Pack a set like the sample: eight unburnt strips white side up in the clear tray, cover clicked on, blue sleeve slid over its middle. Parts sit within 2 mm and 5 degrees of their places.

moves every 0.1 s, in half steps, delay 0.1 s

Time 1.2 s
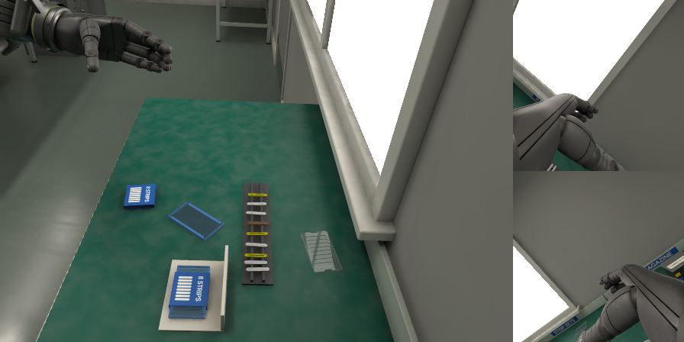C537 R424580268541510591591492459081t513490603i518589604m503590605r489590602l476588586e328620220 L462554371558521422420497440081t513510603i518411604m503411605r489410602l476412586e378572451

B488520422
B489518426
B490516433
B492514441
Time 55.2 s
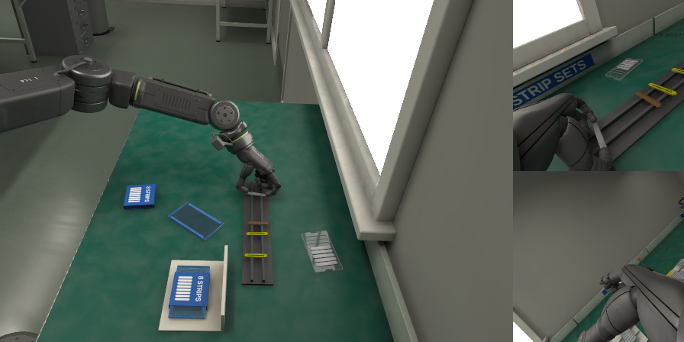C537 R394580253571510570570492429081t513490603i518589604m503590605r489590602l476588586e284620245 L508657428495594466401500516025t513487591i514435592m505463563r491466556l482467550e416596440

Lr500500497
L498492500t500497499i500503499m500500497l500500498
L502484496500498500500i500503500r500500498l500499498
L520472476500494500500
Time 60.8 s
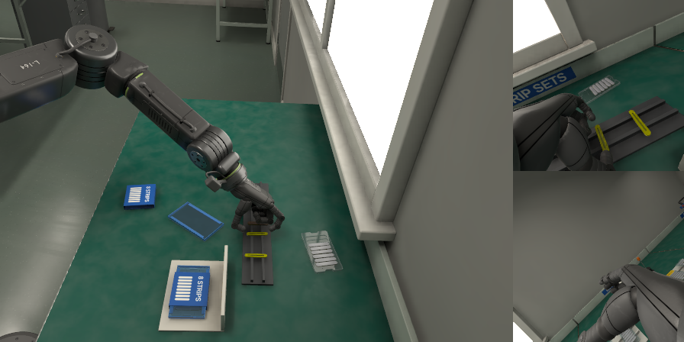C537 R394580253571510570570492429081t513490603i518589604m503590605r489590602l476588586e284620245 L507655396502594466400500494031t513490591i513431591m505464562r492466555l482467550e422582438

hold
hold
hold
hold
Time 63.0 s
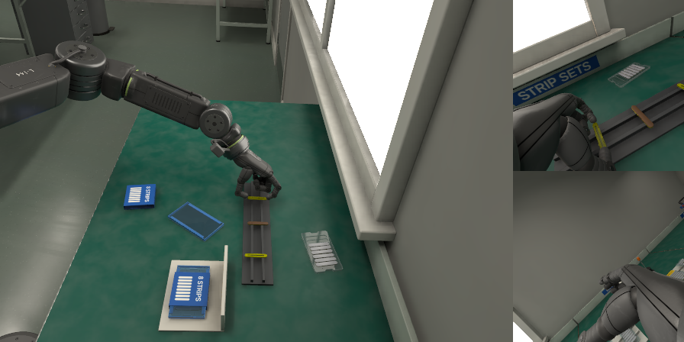C537 R394580253571510570570492429081t513490603i518589604m503590605r489590602l476588586e284620244 L507655422500594465400500499025t513487590i513435592m505464558r492465552l482466546e414591442

hold
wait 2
L496504500
L496508500
L496508500
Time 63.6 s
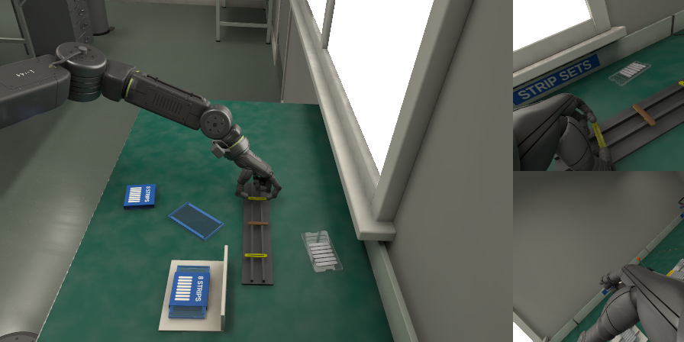C537 R394580253571510570570492429081t513490603i518589604m503590605r489590602l476588586e284620244 L508655422500594466400500499025t513487590i513435592m505464558r492465552l482466546e414591442

L498504500t500499500i500502499
Li500501500
Lt500501500i500499500
Lt499501500i500498500
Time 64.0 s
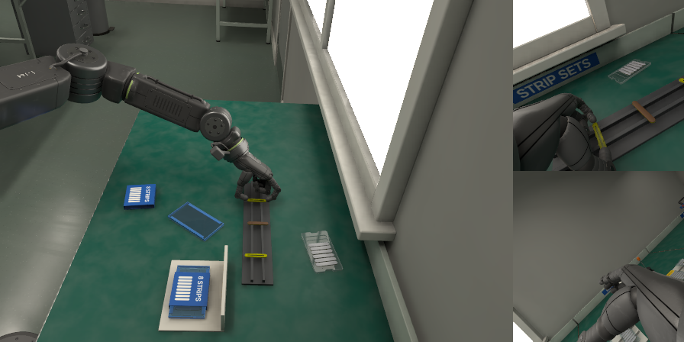C537 R394580253571510570570492429081t513490603i518589604m503590605r489590602l476588586e284620244 L508657422500594466400500499025t513487591i513435592m505464558r492465552l482466546e414592442

Lt500503500i500497500
Li500497500m500500502r500500502l500500501
Lt500502500m500500503l500501502
Lm500500503l501501502
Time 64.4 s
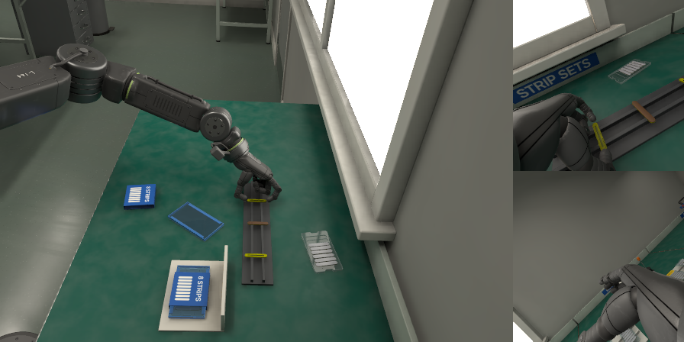C537 R394580253571510570570492429081t513490603i518589604m503590605r489590602l476588586e284620244 L508657422500594466400500499029t513489591i513432592m505464558r492465552l482466546e414592442

L498496500m500500502r500500502l501501502
L498488500m500500502
L498480500504502500500l500500501
L496478500516502498500r500501501l500500501
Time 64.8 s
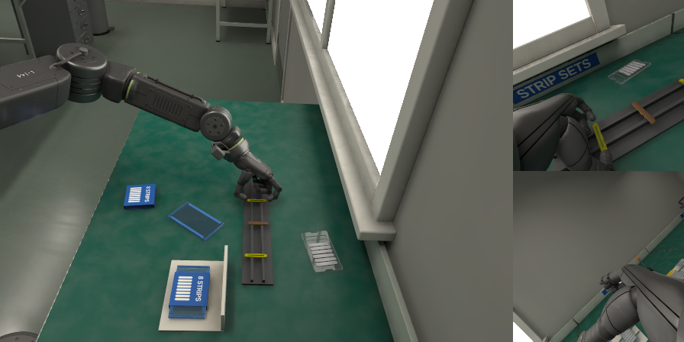C537 R394580253571510570570492429081t513490603i518589604m503590605r489590602l476588586e284620244 L508656422500594466400500499030t513490591i513431592m505464562r492466555l483467549e414592442

L496482498530500499500
L498488496540500500500
L497492494544500501500
L497496494544500501500
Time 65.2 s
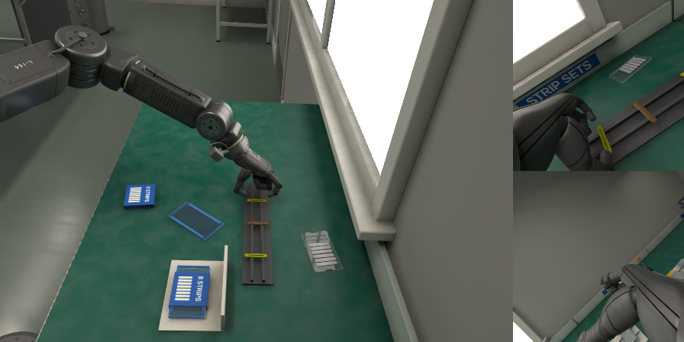C537 R394580253571510570570492429081t513490603i518589604m503590605r489590602l476588586e284620244 L507654422500598482400500500030t513490591i513431592m505464562r492467556l482467550e415583442

L498498496546500499500
L498498496546500499500
L498498496548500499500
L500498496548500499500
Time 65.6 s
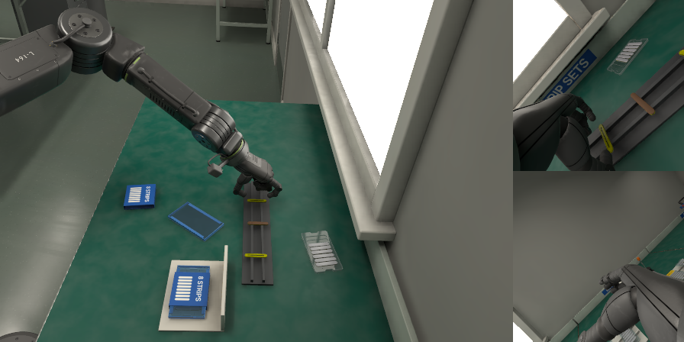C537 R394580253571510570570492429081t513490603i518589604m503590605r489590602l476588586e284620244 L507654422500600508400500500030t513490591i513431592m505464562r492467556l482467550e420574438

L500498498548500499500
L500498498548500499500
L498498498546500499500
L498498498546500499500
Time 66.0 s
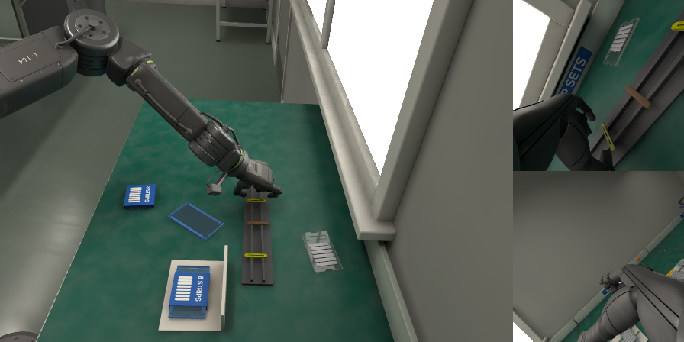C537 R394580253571510570570492429081t513490603i518589604m503590605r489590602l476588586e284620244 L507654423500594535400500500030t513490591i513431592m505464562r492467556l482467550e425574436

L498500498544500499500
L498500498538500500500
L498500498528500501500
L498500498518500500500
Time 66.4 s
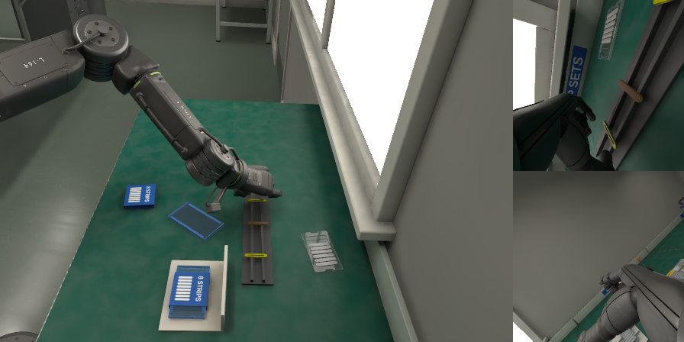C537 R394580253571510570570492429081t513490603i518589604m503590605r489590602l476588586e284620244 L507653423500582557400500500030t513490591i513431592m505464562r492467556l482467550e430575432

hold
L498498500504500500500
hold
hold
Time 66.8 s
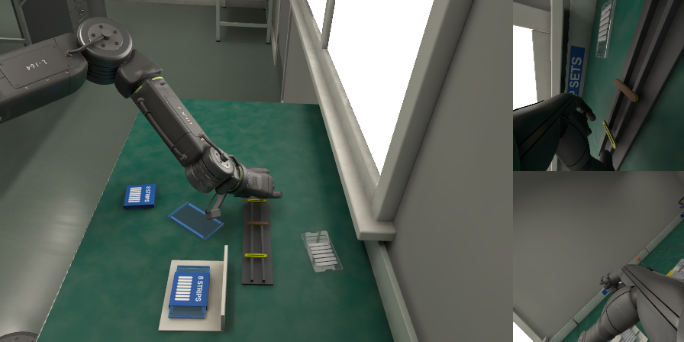C537 R394580253571510570570492429081t513490603i518589604m503590605r489590602l476588586e284620244 L507653423500579561400500500030t513490591i513431592m505464562r492467556l482467550e432575431

L498498500
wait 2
L498502500510500499500
L498508500522500500500
L498514500530500501500
L498516500532500501500
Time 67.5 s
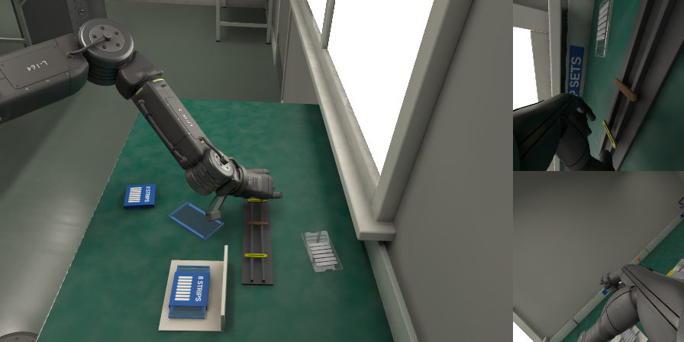C537 R394579253571510570570492429081t513490603i518589604m503590605r489590602l476588586e284620244 L508654423500576565400501500030t513490591i513431592m505464562r492467556l482467550e433576430

L498516500524500499500
L498514500516498500500
hold
hold
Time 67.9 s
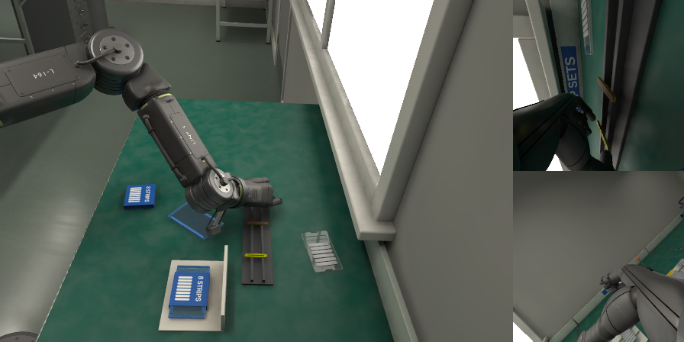C537 R394580253571510570570492429081t513490603i518589604m503590605r489590602l476588586e284620244 L508656424500565576400500500030t513490591i513431592m505464562r492467556l482467550e437578426

hold
hold
Lt501495500i500504500
hold
Li501505500
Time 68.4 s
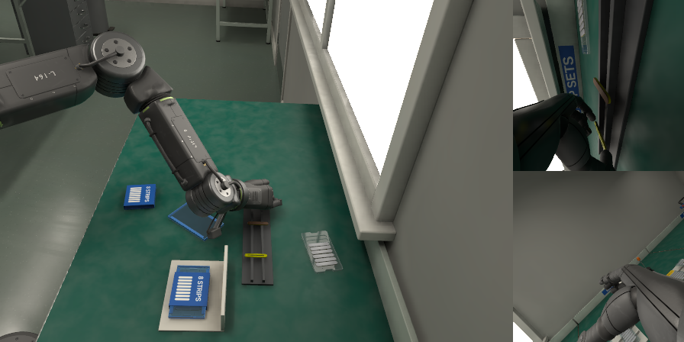C537 R394580253571510570570492429081t513490603i518589604m503590605r489590602l476588586e284620244 L508657424499564577400500499029t513489591i513432592m505464562r492467556l482467550e438579425

Lt500499499i500502499
Li500503499m500500498r500500498l500499499
Lt500497500m500500497l500500498
L498496500t500497500r500500497l500500498
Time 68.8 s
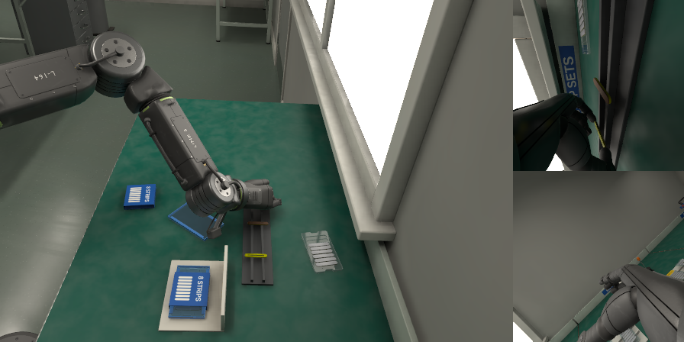C537 R394580253571510570570492429081t513490603i518589604m503590605r489590602l476588586e284620244 L508657424499564577400500499026t513488590i513434592m505464562r492467555l482467550e438579425

L498488500498502498500m500500497l500500498
L498484502488502499500
L498484502474500499500
L496486502462500500500i500503500r500499499l500499499
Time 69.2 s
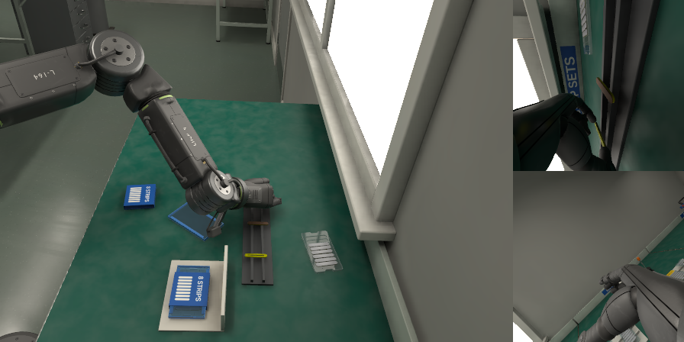C537 R394580253571510570570492429081t513490603i518589604m503590605r489590602l476588586e284620244 L508656424500566575400500500025t513486591i513435591m505464558r492467552l482467547e437578426

L496490502456500499500e461486534
L496490504454500499500
L498492504452500499500
L498494504450500499500
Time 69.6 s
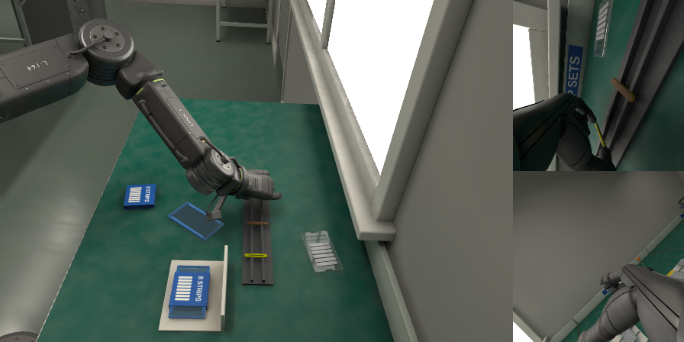C537 R394579253571510570570492429081t513490603i518589604m503590605r489590602l476588586e284620245 L508655423500581558400500499025t513487591i513435592m505464558r492466551l482466546e431576431

L498494502450500499500
L496496502450500499500
L496496504450500499500
L498496504450500499500
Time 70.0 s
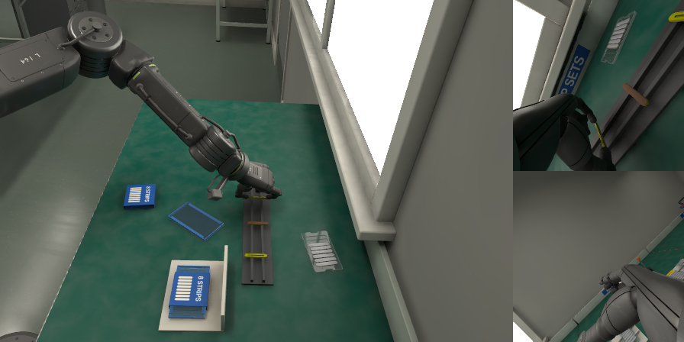C537 R394580253571510570570492429081t513490603i518589604m503590605r489590602l476588586e284620245 L508655423499594533400500499025t513487591i513435592m505464558r492466551l482466546e425574435

L498496504450500499500
L498496504450500499500e479504512
L499496506449500497500
L499496506449500497500
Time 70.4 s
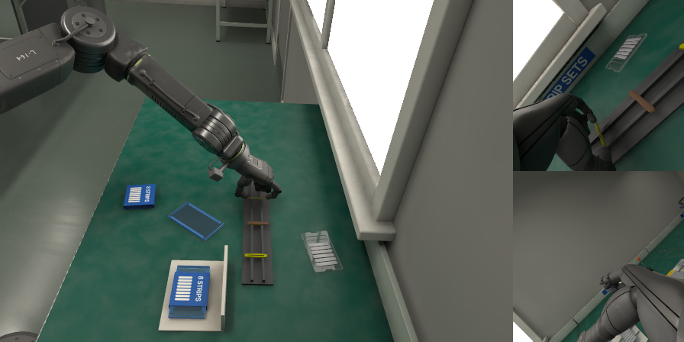C537 R394580253571510570570492429081t513490603i518589604m503590605r489590602l476588586e284620245 L507655423499600505400499500025t513487591i513435592m505464558r492466551l482466546e422573438

L499496506449500497500
L498498504450500499500
L498500502448500499500
L498502500448502499500
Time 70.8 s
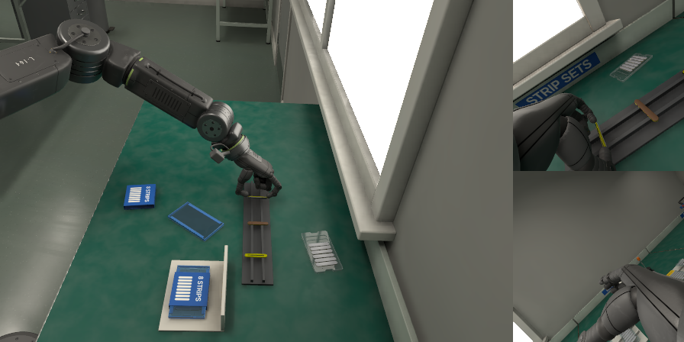C537 R394580253571510570570492429081t513490603i518589604m503590605r489590602l476588586e284620245 L508654423500597477400500499025t513487591i513435592m505464558r492466551l482466546e417582441

L496502500450502499500
L496500500456502499500
L496500500464500498500
L498500500474500499500
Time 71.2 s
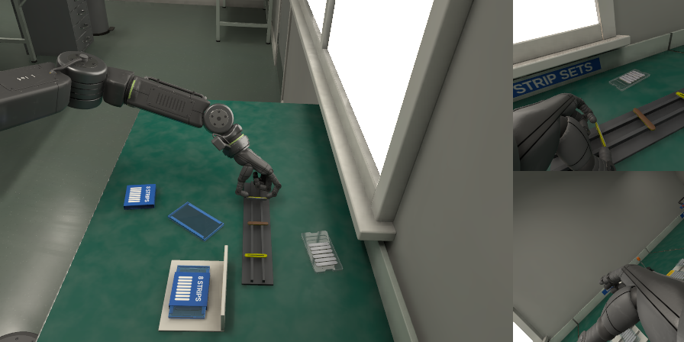C537 R394580253571510570570492429081t513490603i518589604m503590605r489590602l476588586e284620245 L508655422500587450400500500025t513487591i513435592m505464558r492466551l482466546e413597441

hold
hold
L498496500498500500500
hold
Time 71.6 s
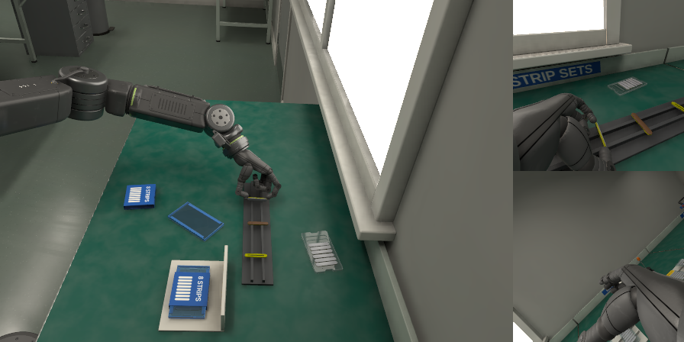C537 R394580253571510570570492429081t513490603i518589604m503590605r489590602l476588586e284620245 L508655422500580440400500500025t513487591i513435592m505464558r492466551l482466546e413602440

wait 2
L498502502
L498504502
L498506502
L498506500
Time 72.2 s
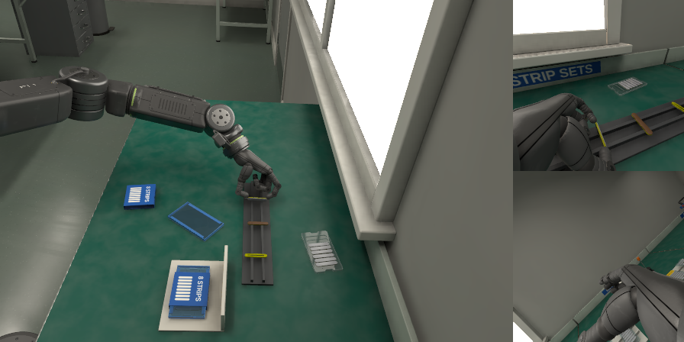C537 R394580253571510570570492429081t513490603i518589604m503590605r489590602l476588586e284620245 L508655422500580440400500500025t513487591i513435592m505464558r492466551l482466546e413602440

hold
hold
L496500500t500499500i500499500m500500501l500500501
Lt499505500i499495500m500500503r500500502l500501502
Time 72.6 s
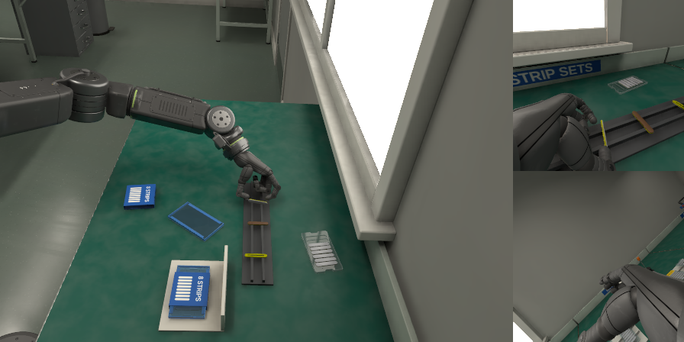C537 R394580253571510570570492429081t513490603i518589604m503590605r489590602l476588586e284620245 L508656422500580440400500500022t513485590i513437592m505464558r492466551l482466546e414603440

Lt499506501i499493500m500500503
L498498500t500505501m500500503l501501502
Lr500500502l500500501
L498498498l500500501
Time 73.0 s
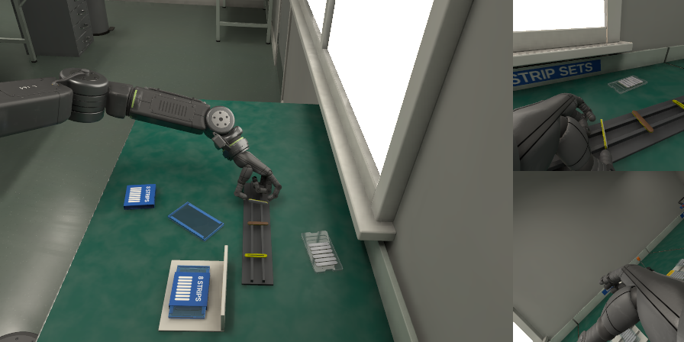C537 R394580253571510570570492429081t513490603i518589604m503590605r489590602l476588586e284620245 L508656422500580440400500500031t512490591i513431592m505464561r492466553l482467548e414603440

L497496486504500500500l500500501
L495496476508500499500r500500501
L493496473516500498500
L487498475520500500500
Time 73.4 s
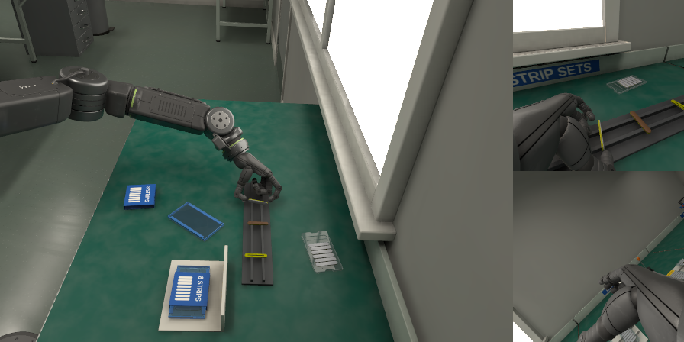C537 R394580253571510570570492429081t513490603i518589604m503590605r489590602l476588586e284620245 L508656420500581441400500500032t513491592i513430592m505464562r492466555l482467550e413602440

L476498484522500500500
L465498492522500500500
L460496502
L465496508508500499500
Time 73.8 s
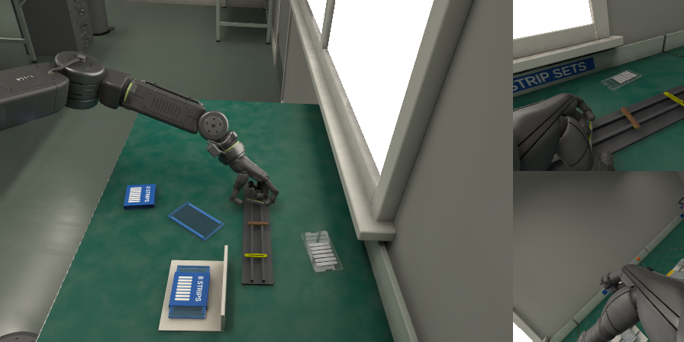C537 R394580253571510570570492429081t513490603i518589604m503590605r489590602l476588586e284620245 L505656417500587451400500500032t513491592i513430592m505464562r492466555l482467550e411595443

L476498517
L488498519
L494498521
L498496518
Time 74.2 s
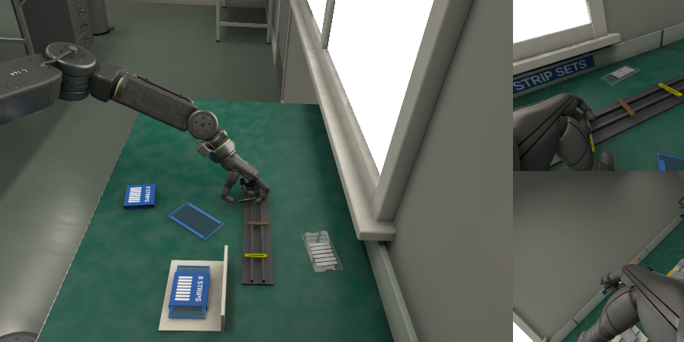C537 R394580253571510570570492429081t513490603i518589604m503590605r489590602l476588586e284620245 L500656419501589455400500500032t513491592i513430592m505464562r492466555l482467550e407592445

L501486514
L509478509502500500500i500501500
L529478505514500501500t500499499
L543486504524500499500
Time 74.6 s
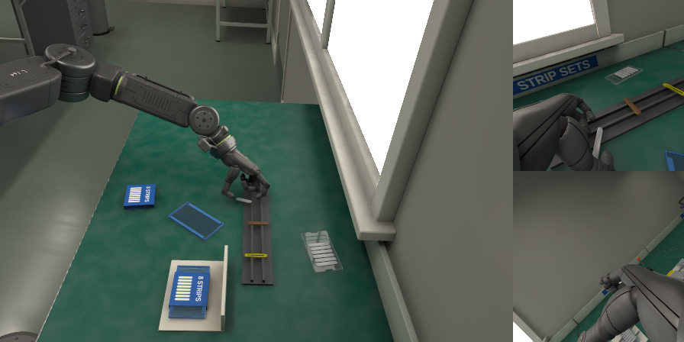C537 R394580253571510570570492429081t513490603i518589604m503590605r489590602l476588586e284620245 L501655422501589455400500500032t513491592i513430592m505464562r492466555l482467550e407593445

L540496502524500499500
L524504499
L508506501
hold
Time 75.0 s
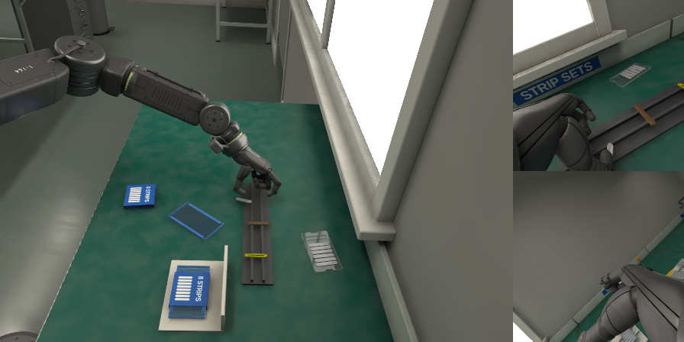C537 R394580253571510570570492429081t513490603i518589604m503590605r489590602l476588586e284620245 L507654423500594465400500500030t513490591i513431592m505464562r492466555l482467550e414588442

hold
hold
hold
L492498499503510494500
L486496499505522487500
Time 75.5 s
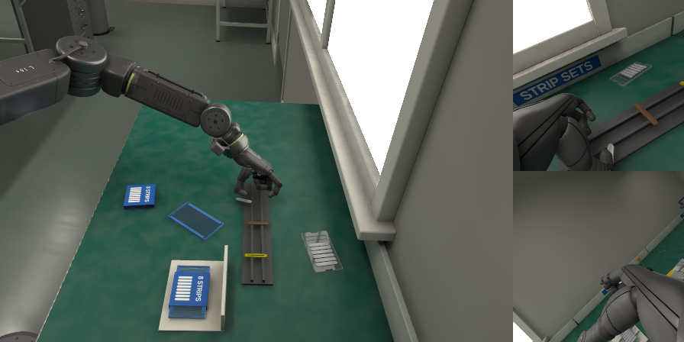C537 R394580253571510570570492429081t513490603i518589604m503590605r489590602l476588586e284620245 L508655423501594466400500500030t513490591i513431592m505464562r492466555l482467550e414588442

L478496500506532481500
L476496501508536477500
L476498503508538477500
L476498503508538477500
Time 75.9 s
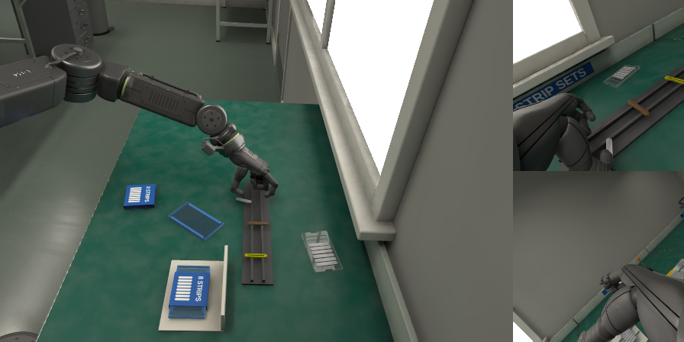C537 R394580253571510570570492429081t513490603i518589604m503590605r489590602l476588586e284620245 L505654423504595469401509515030t513490591i513431592m505464562r492466555l482467550e410594443

L478500502508538477500
L476502501508538477500
L476504501508538477500
L478506500508536479500
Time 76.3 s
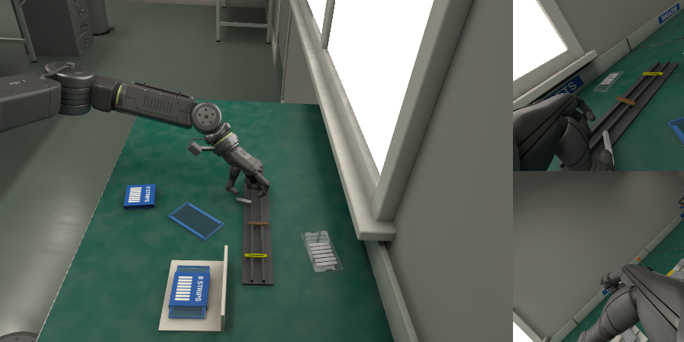C537 R394580253571510570570492429081t513490603i518589604m503590605r489590602l476588586e284620245 L502655423510595472409521536030t513490591i513431592m505464562r492466555l482467550e405602443

L482504502506530483500
L486504501505522487500
L490500501503514492500
hold
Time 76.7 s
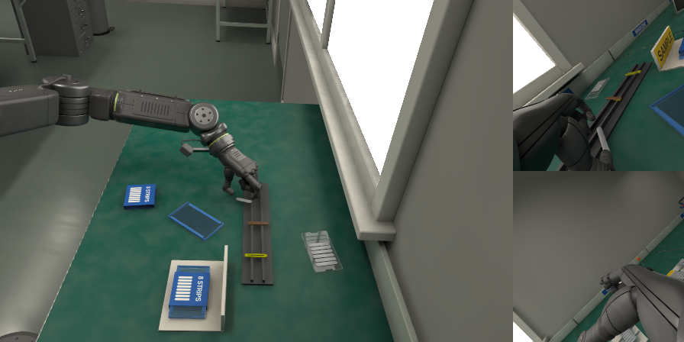C537 R394580253571510570570492429081t513490603i518589604m503590605r489590602l476588586e284620245 L499656424515595473420528553030t513490591i513431592m505464562r492466555l482467550e403608442

L496498500
hold
hold
L500504502500500502500
L502508502498500504500
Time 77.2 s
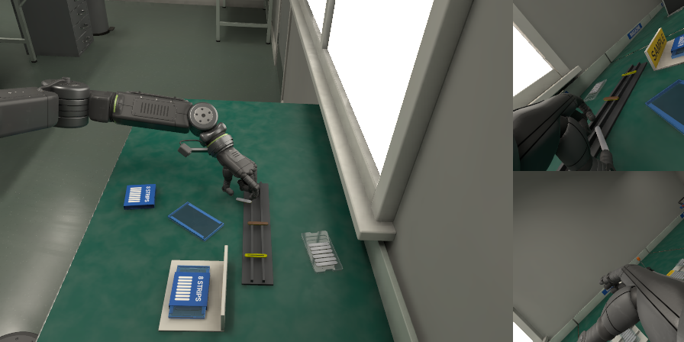C537 R394580253571510570570492429081t513490603i518589604m503590605r489590602l476588586e284620245 L499656424516595473422529556030t513490591i513431592m505464562r492466555l482467550e403609442

L504512502
L504512500
hold
hold
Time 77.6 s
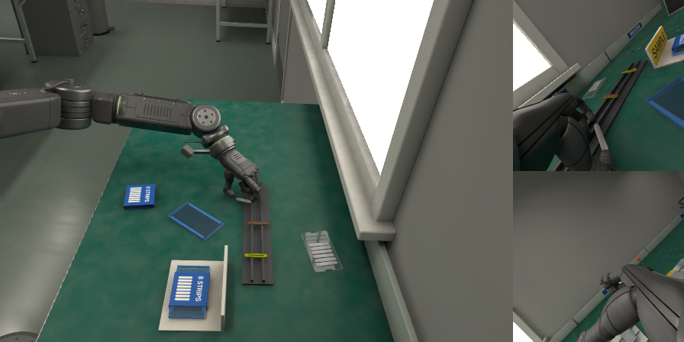C537 R394580253571510570570492429081t513490603i518589604m503590605r489590602l476588586e284620245 L499658424514595472422528555030t513490591i513431592m505464562r492466555l482467550e405610441

hold
Lt500498500i500503500
Lt501495500i501505500
Li501505500
Lt500498500i500501500
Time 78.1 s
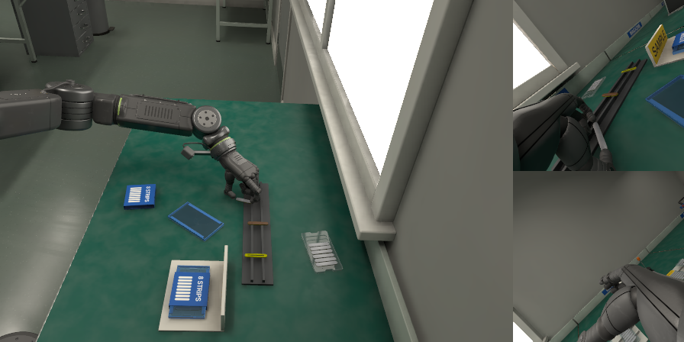C537 R394580253571510570570492429081t513490603i518589604m503590605r489590602l476588586e284620245 L500658424514595473422528555027t513488591i513434592m505464562r492466555l482467550e405610441

Lt499498499i500502499m500500499r500500499l500500499
Lm500500498r500500497l500500498
Li500503499m500500497
L496492500t501498500r500500498l501499498
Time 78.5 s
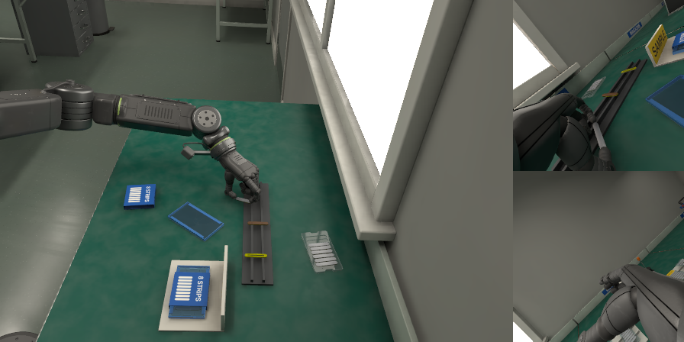C537 R394580253571510570570492429081t513490603i518589604m503590605r489590602l476588586e284620245 L500658424514595473422528555025t513487590i513434591m505464561r492466554l482467549e405610441

L500482500m500500498r500500498
L511468493500492504500
L526458481501484508500
L545458465499474512500
